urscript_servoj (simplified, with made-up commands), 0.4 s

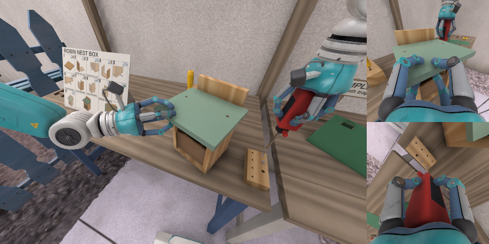R joints 69 50 -76 102 -100 79 -104, 441 -192 1056, 0 2 -100, 99 -16 0, 34, tips 0 -25 122, 22 0 122, 0 23 122, -25 0 122. L joints 45 55 -95 105 -110 -37 -62, 395 101 1046, 46 -89 -1, -63 -33 70, 17, tips 0 18 121, 19 0 122, 0 -13 122, -13 0 122. Torso joints 643. Base. Head 12 42. Camera 158 17 1244, 73 16 -67, 21 -98 0
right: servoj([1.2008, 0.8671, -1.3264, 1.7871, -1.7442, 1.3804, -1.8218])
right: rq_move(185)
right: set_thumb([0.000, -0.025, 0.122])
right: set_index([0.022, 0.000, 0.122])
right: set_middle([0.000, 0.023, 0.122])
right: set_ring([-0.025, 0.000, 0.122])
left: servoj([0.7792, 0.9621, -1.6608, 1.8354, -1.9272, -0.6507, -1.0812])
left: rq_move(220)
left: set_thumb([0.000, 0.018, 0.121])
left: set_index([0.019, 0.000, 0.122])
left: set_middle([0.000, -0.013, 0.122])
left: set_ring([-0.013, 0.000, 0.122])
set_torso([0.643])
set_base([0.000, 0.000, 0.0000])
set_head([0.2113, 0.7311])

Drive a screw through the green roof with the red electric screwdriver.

right: servoj([1.1753, 0.8587, -1.3419, 1.7727, -1.7723, 1.3555, -1.8283])
right: rq_move(216)
right: set_thumb([0.001, 0.014, 0.091])
right: set_index([-0.025, 0.000, 0.070])
right: set_middle([0.003, -0.024, 0.072])
right: set_ring([0.024, 0.000, 0.074])
left: servoj([0.7783, 0.9602, -1.6621, 1.8323, -1.9319, -0.6586, -1.0757])
left: rq_move(251)
left: set_thumb([0.000, -0.014, 0.098])
left: set_index([-0.026, -0.002, 0.062])
left: set_middle([0.001, 0.032, 0.064])
left: set_ring([0.030, -0.002, 0.063])
